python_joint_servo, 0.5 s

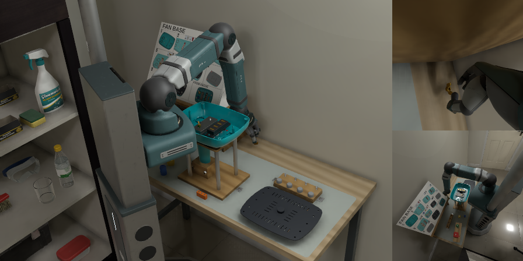R joints -23 71 100 -31 -34, 562 207 23, 24 -27 -93, 64 76 -5, 13, tips 18 27 106, 17 67 108, 6 44 74. Torso joints 716. Base. Camera -389 -1225 1194, 35 76 -54, 88 -46 -7
arm.servo_j([-0.402, 1.243, 1.748, -0.534, -0.602])
arm.gripper.move(0.013)
arm.move_thumb(0.018, 0.027, 0.106)
arm.move_index(0.017, 0.067, 0.108)
arm.move_middle(0.006, 0.044, 0.074)
torso.move(0.716)
base.move(0.000, 0.000, 0.000)

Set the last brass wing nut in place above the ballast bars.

arm.servo_j([-0.408, 1.306, 1.700, -0.540, -0.606])
arm.gripper.move(0.014)
arm.move_thumb(0.018, 0.028, 0.106)
arm.move_index(0.017, 0.067, 0.107)
arm.move_middle(0.006, 0.044, 0.073)
